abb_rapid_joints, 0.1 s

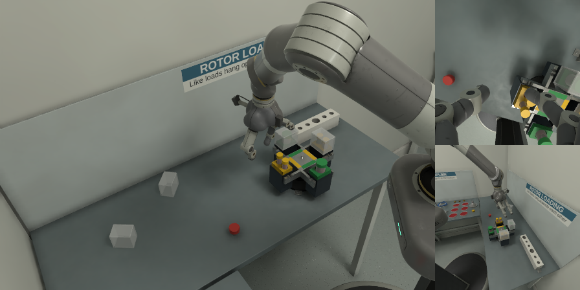R joints -18 48 -62 117 44 56 29, 482 -265 204, 5 -7 -100, -52 -85 3, 55, tips 0 -40 175, 30 123 159, 0 38 178, -30 125 157. Torso joints 856. Base. Camera 412 621 980, 17 -74 -65, -98 -17 -6
MoveAbsJ [-17.8,48.4,-61.6,116.6,44.2,55.6,29.1], vmax, fine, tool0;
g_MoveTo 54.7;
Set_thumb [0.0,-40.0,175.5];
Set_index [30.3,122.5,159.0];
Set_middle [0.0,38.0,178.1];
Set_ring [-30.3,124.6,156.8];
Set_torso [856.2];
Set_base [0.0,0.0,0.0];

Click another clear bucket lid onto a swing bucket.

MoveAbsJ [-20.6,49.9,-58.7,112.9,45.9,54.2,30.1], vmax, fine, tool0;
g_MoveTo 54.8;
Set_thumb [0.0,-40.4,175.5];
Set_index [30.3,125.2,156.3];
Set_middle [0.0,38.2,178.1];
Set_ring [-30.3,124.1,157.6];
